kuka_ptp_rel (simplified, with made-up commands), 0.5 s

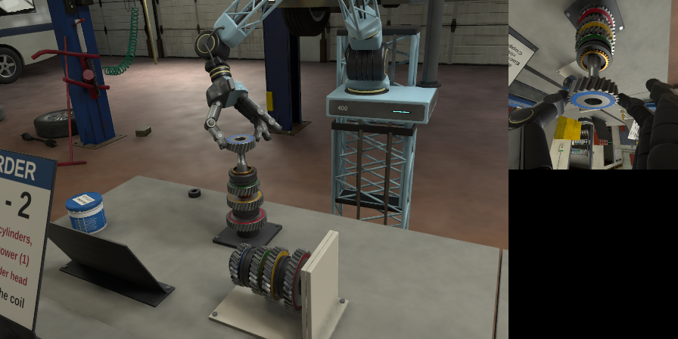R joints -3 35 -46 109 -113 -68 -40, 679 -204 1233, 35 44 -82, -78 62 0, 77, tips 0 -52 175, 30 95 176, 0 49 178, -30 106 171. Torso joints 694. Base. Camera 1664 372 1628, -81 -44 -40, -45 89 -7

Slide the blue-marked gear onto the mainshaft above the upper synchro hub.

PTP_REL {A1 1.35, A2 2.47, A3 1.69, A4 0.90, A5 2.57, A6 1.32, A7 -3.19}
GRIP(62.9)
